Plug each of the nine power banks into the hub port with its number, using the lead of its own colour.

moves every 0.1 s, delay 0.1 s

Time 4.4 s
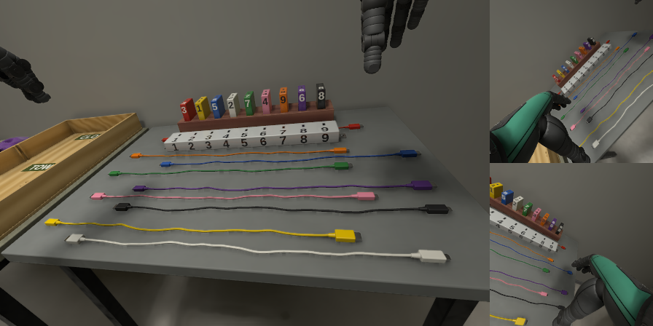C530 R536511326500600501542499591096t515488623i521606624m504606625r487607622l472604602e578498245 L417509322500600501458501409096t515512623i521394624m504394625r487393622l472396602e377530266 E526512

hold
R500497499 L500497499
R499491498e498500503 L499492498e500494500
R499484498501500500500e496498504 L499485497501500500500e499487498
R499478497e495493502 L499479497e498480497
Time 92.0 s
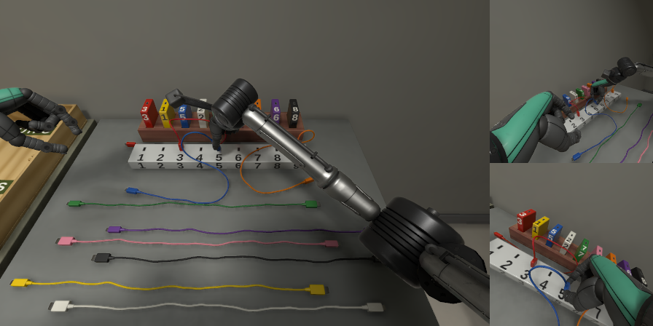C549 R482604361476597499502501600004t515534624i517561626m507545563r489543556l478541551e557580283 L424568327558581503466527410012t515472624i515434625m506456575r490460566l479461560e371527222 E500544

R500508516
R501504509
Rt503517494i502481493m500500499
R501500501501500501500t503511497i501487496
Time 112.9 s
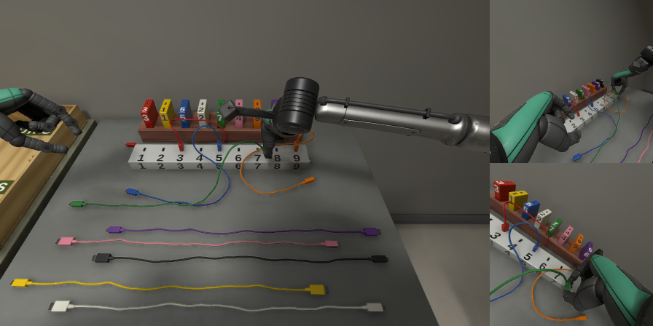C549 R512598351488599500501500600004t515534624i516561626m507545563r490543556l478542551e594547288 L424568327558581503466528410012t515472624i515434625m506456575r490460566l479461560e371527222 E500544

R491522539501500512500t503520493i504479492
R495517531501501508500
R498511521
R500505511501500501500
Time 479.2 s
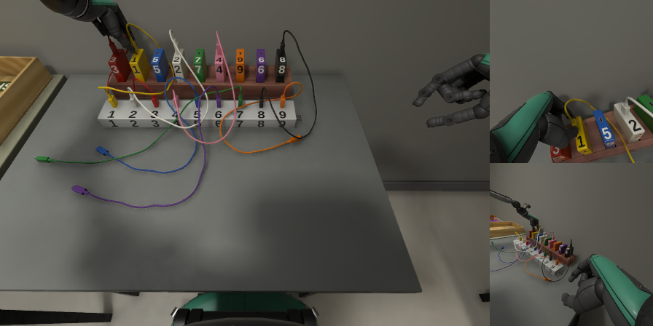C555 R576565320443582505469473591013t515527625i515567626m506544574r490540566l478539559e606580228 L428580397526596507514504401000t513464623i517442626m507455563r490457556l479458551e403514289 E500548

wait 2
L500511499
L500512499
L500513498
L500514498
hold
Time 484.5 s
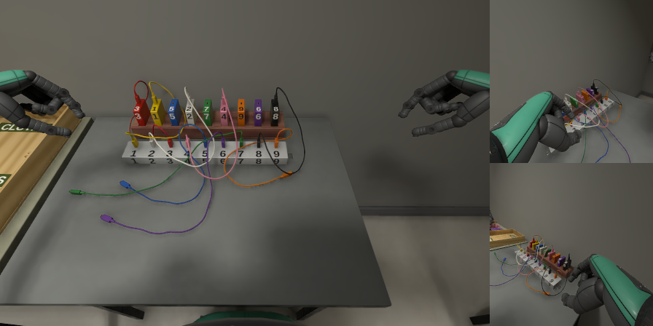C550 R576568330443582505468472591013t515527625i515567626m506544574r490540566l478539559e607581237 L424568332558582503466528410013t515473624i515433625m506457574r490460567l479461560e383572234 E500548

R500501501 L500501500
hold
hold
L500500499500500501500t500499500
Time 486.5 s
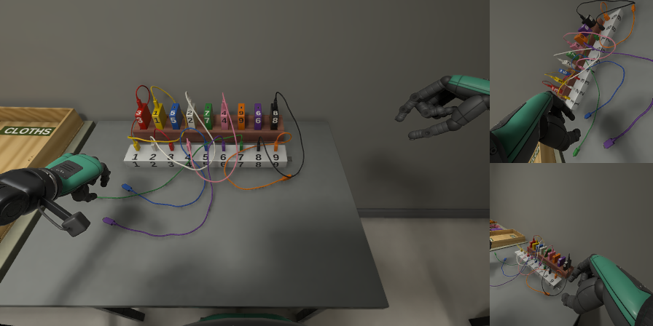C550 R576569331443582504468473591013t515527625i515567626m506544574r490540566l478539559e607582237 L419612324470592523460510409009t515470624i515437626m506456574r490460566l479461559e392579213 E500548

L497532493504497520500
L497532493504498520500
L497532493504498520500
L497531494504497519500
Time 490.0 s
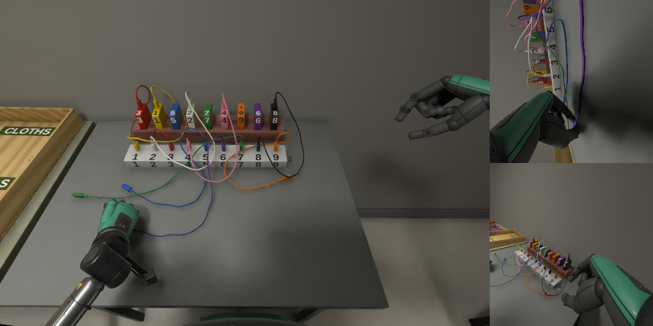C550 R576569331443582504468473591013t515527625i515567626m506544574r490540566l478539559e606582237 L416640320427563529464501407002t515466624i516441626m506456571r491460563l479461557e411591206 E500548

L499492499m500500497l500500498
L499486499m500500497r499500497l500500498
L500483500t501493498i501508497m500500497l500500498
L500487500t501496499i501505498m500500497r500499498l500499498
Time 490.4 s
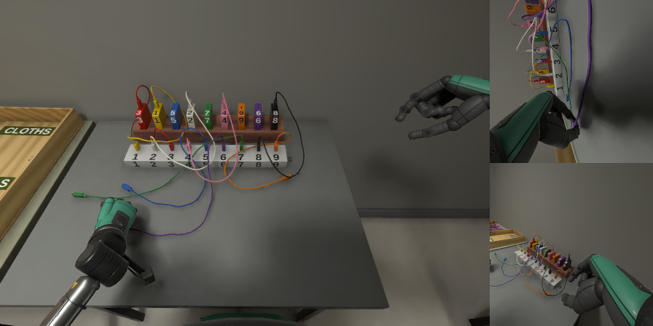C550 R576569331443582504468473591013t515527625i515567626m506544574r490540566l478539559e607582237 L416637319427563528464500407002t515466624i516442626m506456567r490460560l479461554e410590206 E500548

L500493500t501495499l500499499
L500498500m500500501r500498500l500499500
Ll500500501
hold
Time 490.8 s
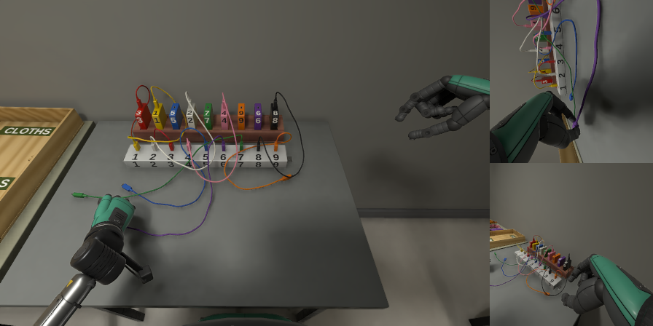C550 R576569331443582504468473591013t515527625i515567626m506544574r490540566l478539559e607582237 L416634319427563528464500407003t515467624i516442626m506456566r490458559l479459553e409590206 E500548

L500495501t501491497i501509497
L501488502t501488496i502512496m500500498r500500499l500499499
L504477507500500499500t501488496m500500497r500499498l500499498
L510466513500499497500
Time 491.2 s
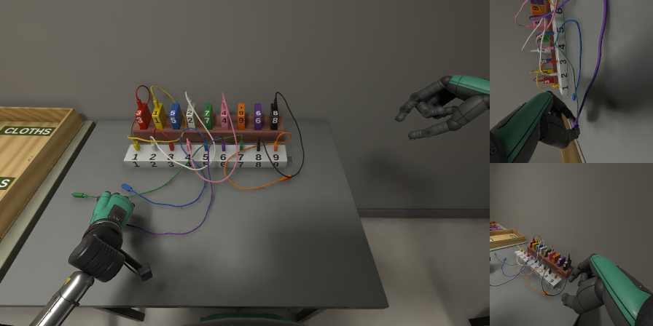C550 R576569331443582504468473591013t515527625i515567626m506544574r490540566l478539559e607582237 L416631320427563528464500407002t515466624i516442626m507456566r490458559l478459553e409590206 E500548

L518459518500499494500m500499498r500499498
R500500500 L525459517500498492500
L529461515499498490500e512514532
L531461513499498490500e515514534
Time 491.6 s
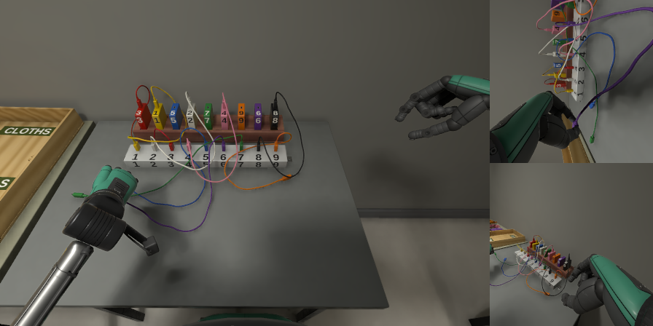C550 R576569331443582504468473591013t515527625i515567626m506544574r490540566l478539559e607582237 L425615326433569527466503406003t515466624i516442626m507455563r490457556l478459552e410593214 E500548

L531461512500498490500e519514537
L531461512500498490500
L531461512499498489500
L531460512499498489500
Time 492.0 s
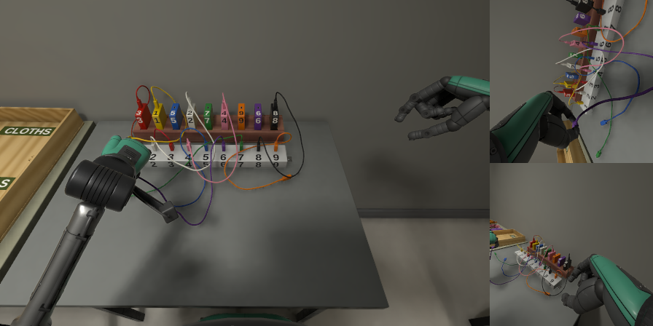C550 R576569331443582504468473591013t515527625i515567626m506544574r490540566l478539559e606582237 L438599331443578525469507405003t515466624i516442626m507455563r490457556l478459552e418599230 E500548

L531461512500498490500
L531461512500498490500e523496550
L530461512500498490500e515489553
L530461512500498489500e507482555
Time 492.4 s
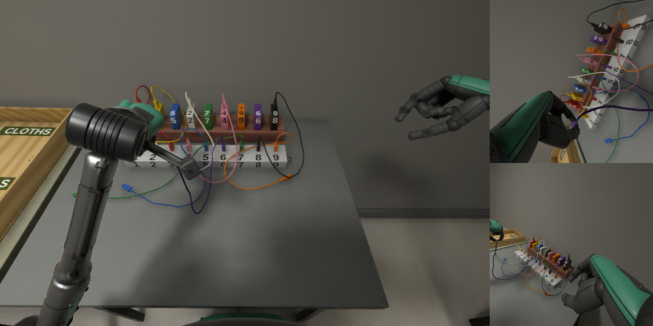C550 R576569331443582504468473591013t515527625i515567626m506544574r490540566l478539559e606582237 L453581336456587523473511404003t515466624i516442626m507455563r490457556l478459552e431599255 E500548

L530461512499498489500e502476556
L530461512499497490500e507474552
L529461512500497490500t502486495i502515495m500500499l500499499e524477542
L530462512500498490500t502488496i502513496e558486526
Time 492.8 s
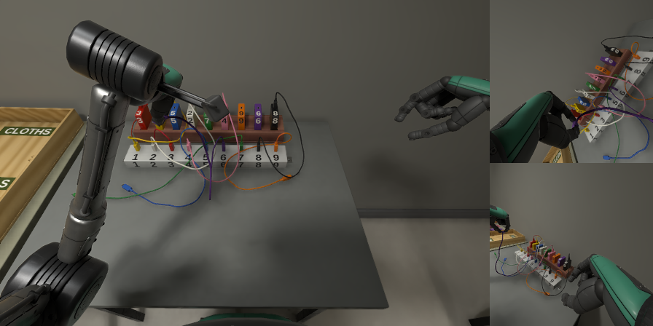C550 R576569331443582504468473591013t515527625i515567626m506544574r490540566l478539559e607582237 L467565341468593520478513403002t515465624i516442626m507455563r490457556l478458551e436590275 E500548

L527467510500499491500t502489497i502512496e573490512
L521477507500499493500t502488496i502514495e560491504
L512486504500499496500t502485495i502516494e534492502
L503493502t502486496i502515495e513496501
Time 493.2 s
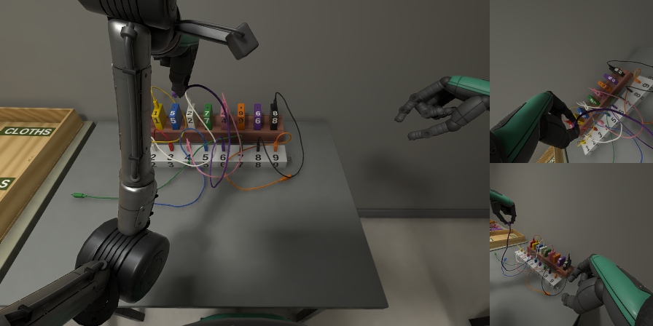C550 R576569331442582504469473591013t515527625i515567626m506544574r490540566l478539559e606582237 L475555344477595519480515403002t516466624i516442626m507455563r490457556l478458551e456586279 E500548

L499498501t501489496i502512496
hold
hold
hold
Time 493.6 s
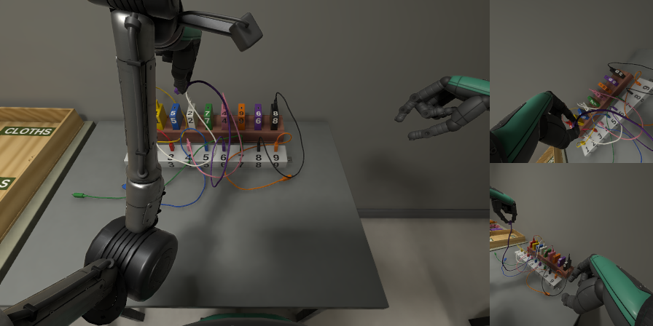C550 R576569331443582504468473591013t515527625i515567626m506544574r490540566l478539559e607582237 L476554344478596519481515403003t515466624i516442626m507455562r490457556l478458551e460585279 E500548

R500501500 L500501500
R500507500e500507500 L500507500e501508500
R500516500e500516500 L499516501e505517501
R500525500e500524500 L500525501e508525499
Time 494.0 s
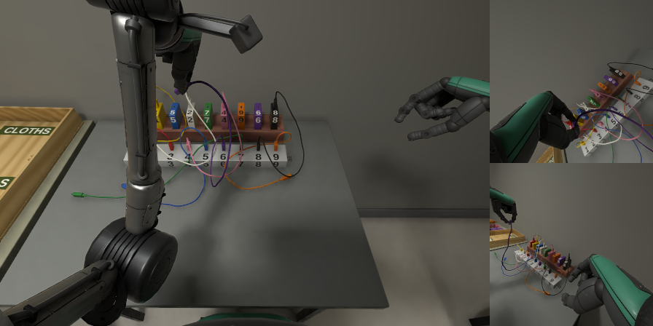C550 R576570330443582504469473591013t515527625i515567626m506544574r490540566l478539559e606582236 L476554344478596519481515403003t515466624i516442626m507455562r490457556l478458551e461586278 E500548

R500528501e499526500 L501528501e511528496
R500525501e499524501 L501526500e511526498
R500522500e500524501 L500523499e511524500
R500520499e501523502 L499520499500500500500e511522502
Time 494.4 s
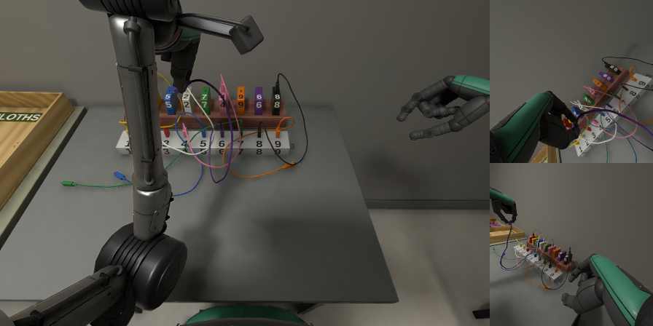C552 R576570327443582504469473591013t515527625i515567626m506544574r490540566l478539559e606582233 L476555340478596519481515403003t515466624i516442626m507455562r490457556l478458551e465587273 E500548

R499518499e501523502 L500517499e512521504
R500511499e502519504 L500511499e510516507
L500503499e507507505
hold
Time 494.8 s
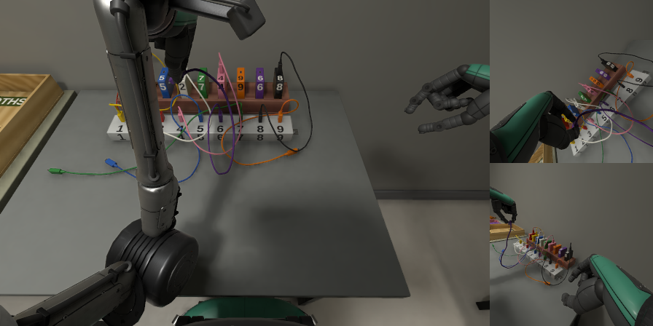C554 R576567323443582504469473591013t515527625i515567626m506544574r490540566l478539559e606580230 L476552337478596519481515403003t515466624i516442626m507455562r490457556l478458551e468584271 E500548

L500498499
hold
hold
hold
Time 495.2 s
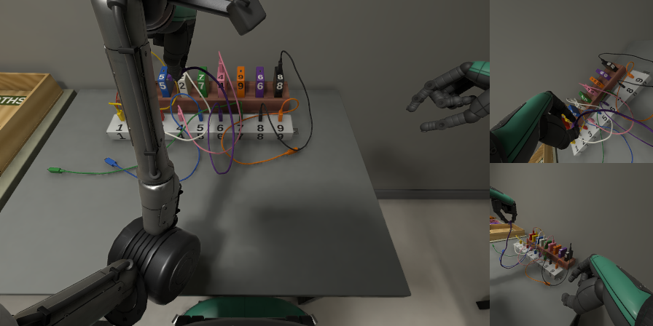C554 R576567324443582505468473591013t515527625i515567626m506544574r490540566l478539559e607581231 L476551337478596519481515403003t515466624i516442626m507455562r490457556l478458551e469584272 E500548

hold
hold
L505503504500500498500e496501501
L513506510500499495500e492502503
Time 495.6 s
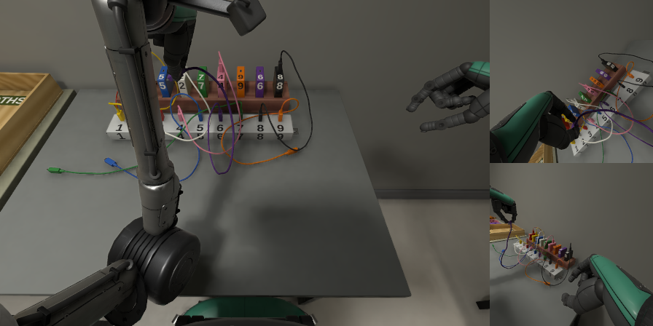C554 R576567324443582504469473591013t515527625i515567626m506544574r490540566l478539559e606581231 L476552338478596519481515403003t515466624i516442626m507455562r490457556l478458551e468585272 E500548

L523511518500498491500e489502504
L530516525500498488500e486501505
L535518529500498485500t501487496i502513495e485500507
L536518531500497485500t502485495i503516494e484498509
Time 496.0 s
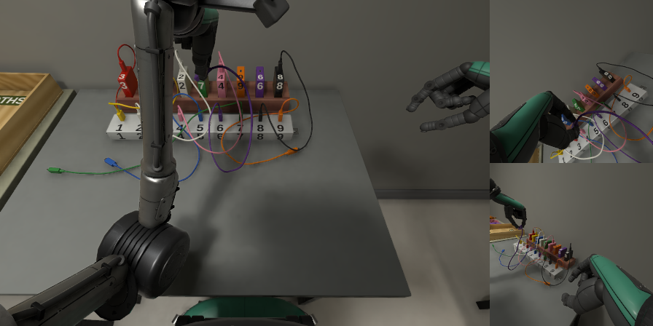C554 R576567324443582505469473591013t515527625i515567626m506544574r490540566l478539559e606581231 L487557345490598518485516403003t515466624i516442626m507455562r490457556l478458551e465585274 E500548

L534517534500497485500t502482494i503518493e484495513
L531514538500498486500t502480493i503520492e483490517
L527511543500498487500t503477491i504523490e482485521
L522507547501498488500t503475490i505525489e481479524
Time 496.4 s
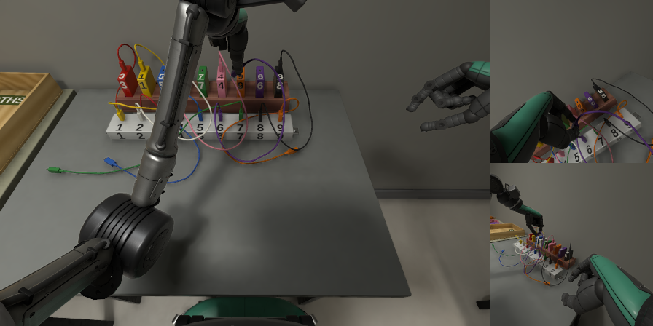C554 R576567324443582504469473591013t515527625i515567626m506544574r490540566l478539559e606581231 L503564361511598516492517402002t515465624i516442626m507455562r490457556l478458551e457580282 E500548

L516503549501498490500e481473526
L512500551501499491500e483467528
L509499552501499492500e487462527
L507501551501499493500e492462523
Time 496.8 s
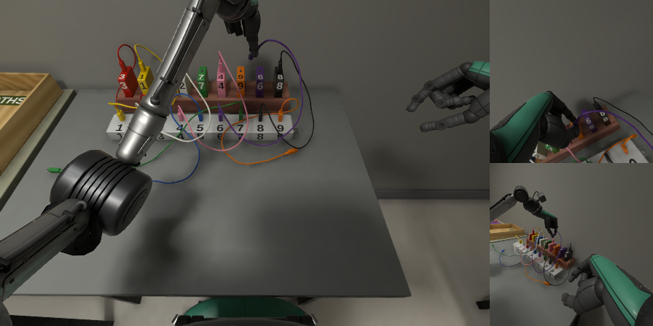C554 R576567324443582505469473591013t515527625i515567626m506544574r490540566l478539559e606581231 L510565379521597516495517402002t515465624i516442626m507455562r490457556l478458551e452571290 E500548

L505510544501499495500e498470516
L504522534501499496500e500482509
L503531520501499497500e499497502
L501534509e499508497
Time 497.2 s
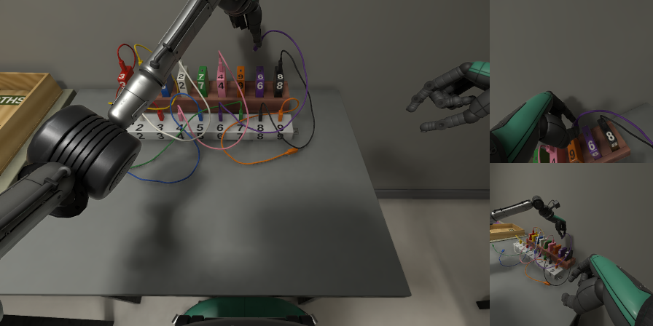C554 R576567324443582504469473591013t515527625i515567626m506544574r490540566l478539559e606581230 L513572396527595515498517401001t515465624i516442626m507455562r490457556l478458551e450558298 E500548

L500530502501500499500e499512494
L500522500t502483494i503518493r499500499
L500511500t501489497i502512496
L500506500
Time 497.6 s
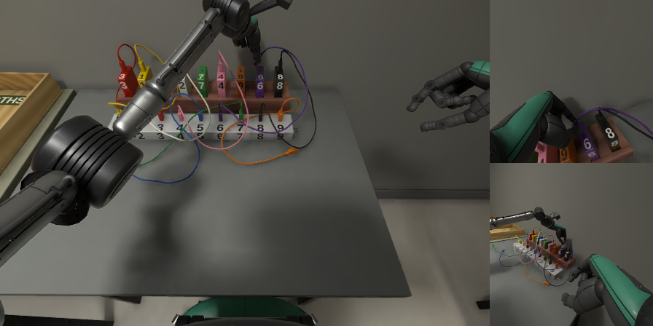C554 R576567324443582504468473591013t515527625i515567626m506544574r490540566l478539559e606581231 L513582397528595516498517402002t515465624i516442626m507455562r490457556l478458551e450561296 E500548

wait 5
L500499499
hold
L499499500
hold
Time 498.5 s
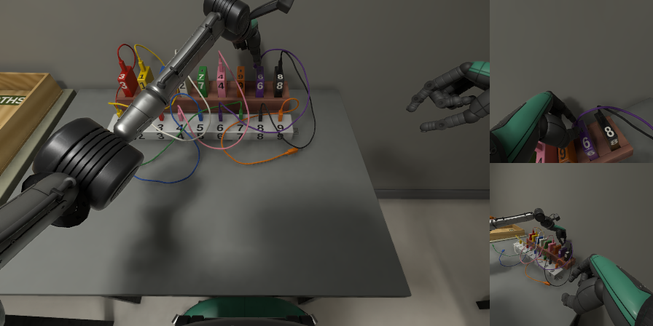C554 R576567324443582504469473591013t515527625i515567626m506544574r490540566l478539559e606581231 L513583397528595516498517402003t515466624i516442626m507455562r489457555l478458551e450562296 E500548

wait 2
L505500499501500499500
L510500498502501499500
L513500497503501499500
L512500498503501499500e500501500
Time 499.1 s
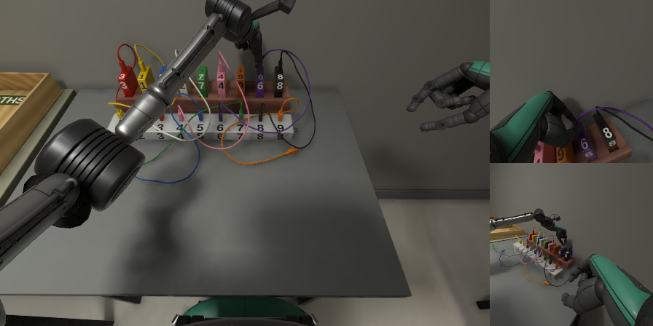C554 R576567324443582504469473591013t515527625i515567626m506544574r490540566l478539559e606581231 L515582396529594518498519402003t515466624i516442626m507455562r489457555l478458551e451562296 E500548

Le498500500
L502500500
hold
hold
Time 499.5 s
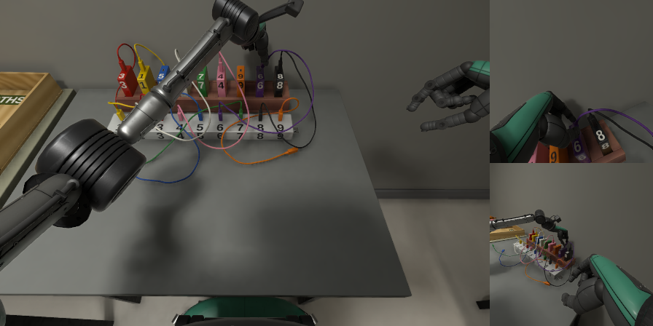C554 R576567324443582504469473591013t515527625i515567626m506544574r490540566l478539559e606581231 L518582396530593519497521402003t515466624i516442626m507455562r489457555l478458551e451562296 E500548

L500501499501498499500i502511496
L500502499502497499500t501490497i501509497
L500503499502496499500t501491497
L500502499501496500500i501508498
L500503499t501492498m500500501r500500501l501501501
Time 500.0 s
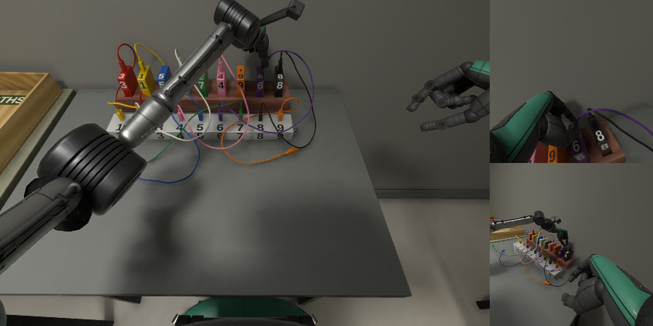C554 R576567324443582504469473591013t515527625i515567626m506544574r490540566l478539559e606581231 L518583396530593523502523403003t515466624i516442626m507455562r489457555l478458551e451564295 E500548

L500504499t501493498i501508498
L499504499
L497502498m500501501r500500501
L495501498498499500500l500500501
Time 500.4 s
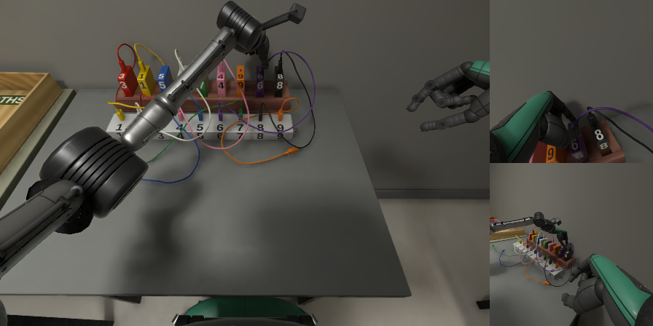C554 R576567324443582504469473591013t515527625i515567626m506544574r490540566l478539559e606581231 L518584396530593523503523403003t515466624i516441626m507455563r490457557l478459551e451565295 E500548

L493500500495499500500
L492500502492499500500t501492498i501509497m500500501
L492500504490499501500t501491497i502510496m500499500l501500500e503480509
L492500505488499501500t501489496i502511496r500500499l501500499e504473511
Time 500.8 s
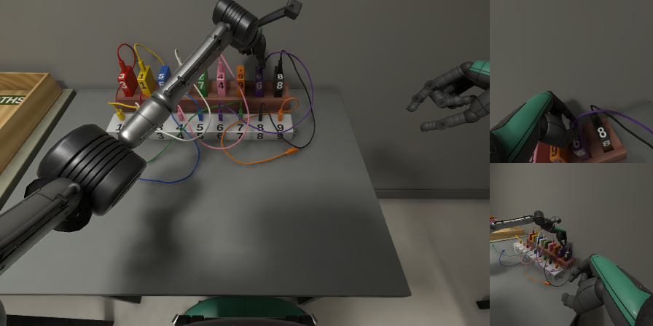C554 R576567324443582504469473591013t515527625i515567626m506544574r490540566l478539559e606581231 L516584395529594518504518402002t515466624i516441626m507456564r490457557l478459552e451563295 E500548

L492501506489499501500t501488496i502512496m500500499e505472511
L496502504493499500500t501489497i501510497m500500499e504481507
L500502502t501494498i501507498e502490504
L502502501m500500501e500495502
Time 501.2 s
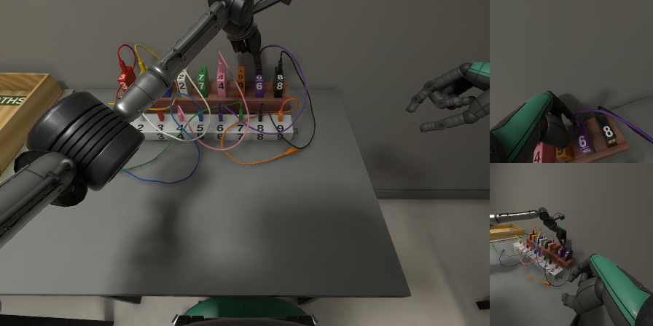C554 R576567324443582504469473591013t515527625i515567626m506544574r490540566l478539559e606581231 L513585397528596505505504400002t516466624i516441626m507455563r490457557l478459551e453553299 E500548

Lr500500501l500500501e499497502
Lt500492498i501508498
Lt500491497i501509497
Lt500489497i501511497m500500499r500500499l500500499
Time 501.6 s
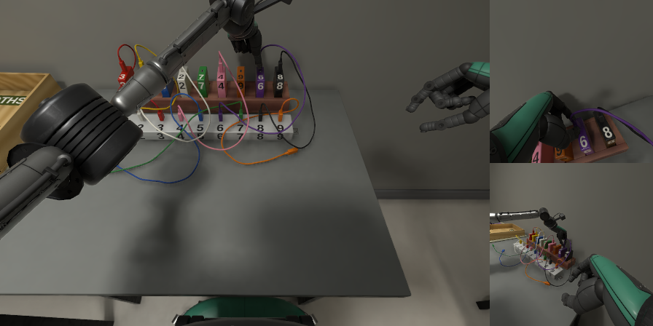C554 R576567324443582504469473591013t515527625i515567626m506544574r490540566l478539559e606581231 L513585397528596505505504400003t516466624i516441626m507455564r490457558l478459552e452552300 E500548

Lt501488497i502512496
Lt502484495i503517494
L501503500t503474489i505527488l501500500
L502505500t504468485i506532483
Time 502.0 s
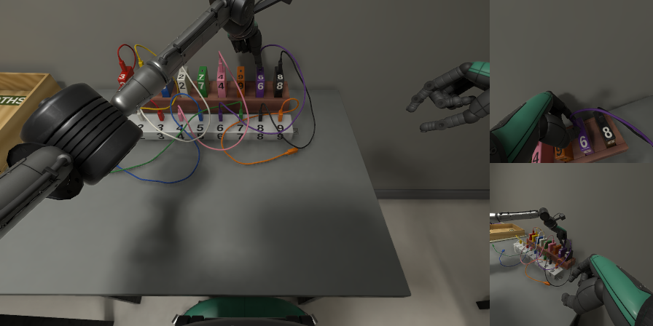C554 R576567324443582504469473591013t515527625i515567626m506544574r490540566l478539559e606581231 L513585397528596505505504400002t516465624i516442626m507455564r490457557l478459551e452552300 E500548

L502508499i506532483e499499502
L502511499i506533483e497498502
L501513500t504469485m500500499r500499499e499501500
L500513500
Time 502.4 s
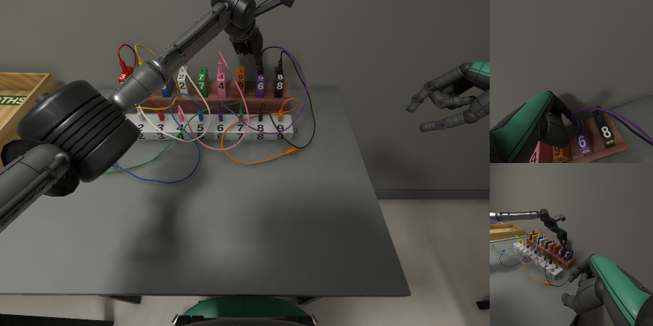C554 R576567324443582505468473591013t515527625i515567626m506544574r490540566l478539559e606581231 L514587398528596506505504400001t516464623i516442626m507455563r490457557l478459551e452551301 E500548

R500500501 L500513500
hold
Lt503470486i506534482
hold
L500512500t502477491i504527488
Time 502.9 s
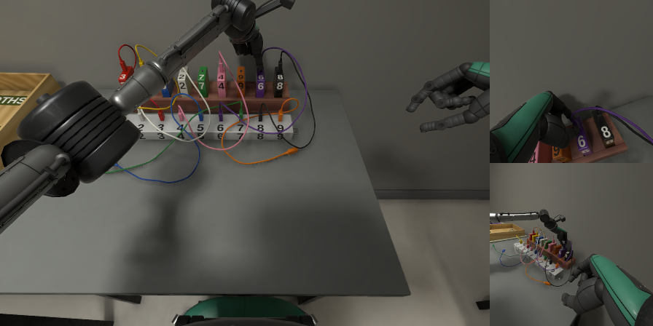C553 R576567324443582505469473591013t515527625i515567626m506544574r490540566l478539559e607581231 L514587398528596506505505400000t516464623i516442626m507455563r490457556l478459551e452551301 E500548

L500509500t501492497i501509497
L500505500t500501500i499500500
L500502501t500501500i499499500
L500498500t500501500i500498500
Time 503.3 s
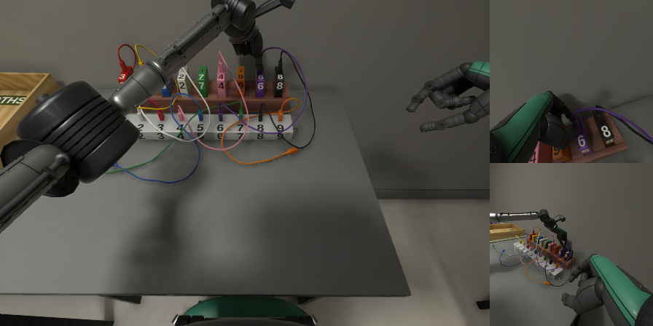C554 R576567324443582504469473591013t515527625i515567626m506544574r490540566l478539559e606581231 L514587397528596505505504400003t516466624i516441626m507455563r490457556l478459551e452551300 E500548

L499488499t500501500i500498500
L496478499t500505500i499494499m500500502r500501501l500501501
L492464498t500508500i499494499r500500503l500501504
L489455495t499505500m500501507r500501504l500501503
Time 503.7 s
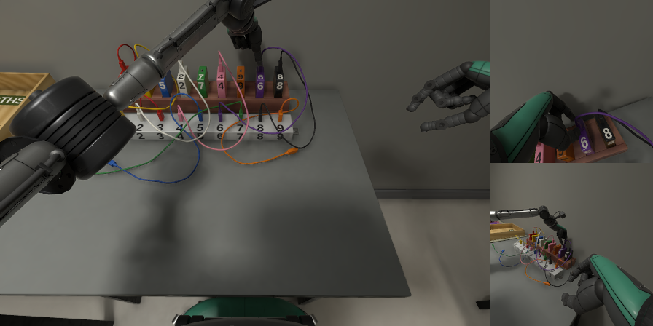C554 R576567324443582504468473591013t515527625i515567626m506544574r490540566l478539559e606581231 L512579397528596505506504400011t515471624i515435625m507455564r490457557l478460553e450549301 E500548

L486454484500502499500t500501500m500501504r500503505l501501506
L483462471501503499500m499501507r500503504
L482478458501504498500m499500505r500502504l501501504e455519491
L482493449501504497500i500501500m500500505r500500502l500500502e452525485
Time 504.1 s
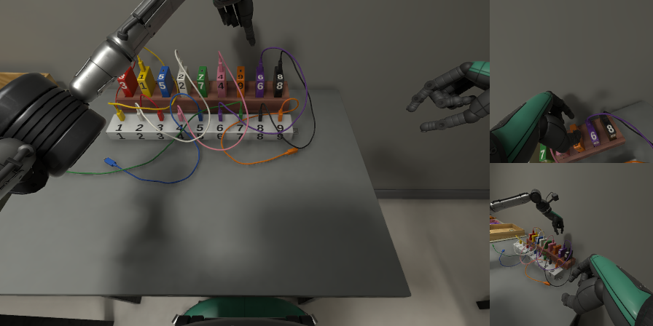C554 R576567324442582504469473591013t515527625i515567626m506544574r490540566l478539559e606581231 L506564386530595506502506400013t515472624i515433625m506457572r490460563l479461558e436551300 E500548

L481502445501505497500m500500502r500500502
L479502446502506497500m500500501r500500502
L473503449502506496500m500500501r500500502
L468503452502507496500
